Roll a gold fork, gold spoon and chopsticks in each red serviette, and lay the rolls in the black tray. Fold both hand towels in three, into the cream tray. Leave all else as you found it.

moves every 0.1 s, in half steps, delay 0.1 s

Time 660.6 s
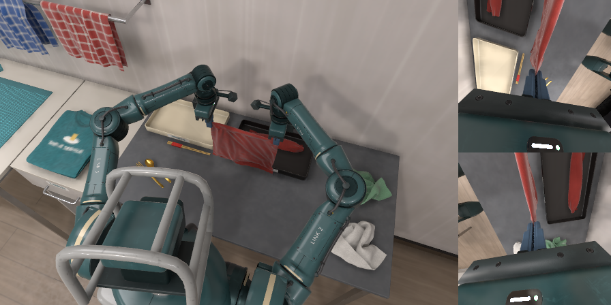C557 R529710396500600501527499596001e560662327 L473711415500600500473500404002e407667382

hold
hold
hold
L496500501
hold
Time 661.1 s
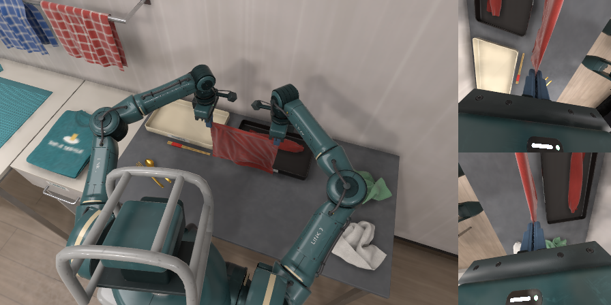C557 R530710396500600501527499596001e560662327 L473711415500600500473500404002e407667382

hold
hold
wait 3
R503512501 L499512503
R503526503 L500526504
R504536505 L500534506
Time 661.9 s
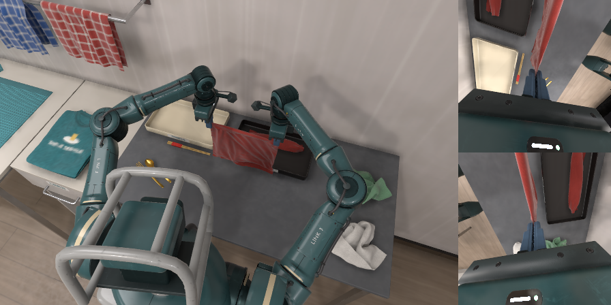C557 R530711396500600501527499596001e561663327 L473713415500600500473500404002e406667382

R502538506 L500538506
R501540504 L500540504
R503540501 L501540502e497514503
R500538496 L497538499e494510502
R498538490 L494536491
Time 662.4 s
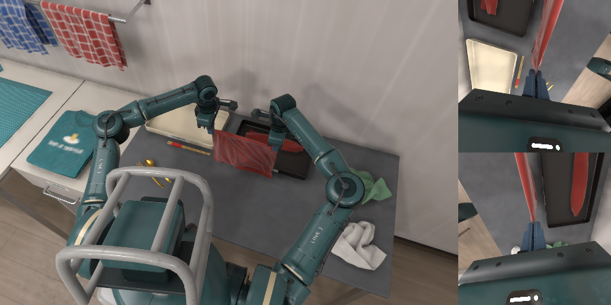C557 R530722397500600501527500596001e561667328 L474723416500600500473500404002e406672383

R495536483e511508496 L493536481
R492536475e513502490 L490538476
R489536468 L486538471
R488536464 L487536466
R488536464 L487536466
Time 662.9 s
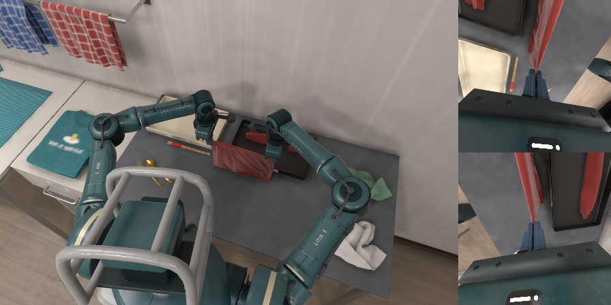C557 R527732390500600501528499596001e566670325 L471734409500600500473500404002e400676383

R489538466 L487538466
R489538466498500501500 L487538466
R489538466 L487540466
R489540466 L487540466
R488542464 L486542465e482510498
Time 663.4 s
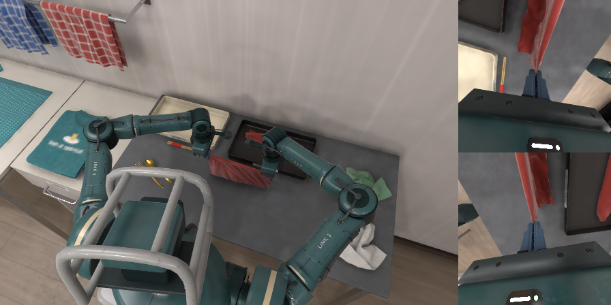C557 R524742381500600500528500596001e570673323 L468743401500600500473500404002e396680383

R487544462 L485544463
R487542462 L485542463
R487544460 L485544463
R487544460 L485544461
R487542460 L485544461
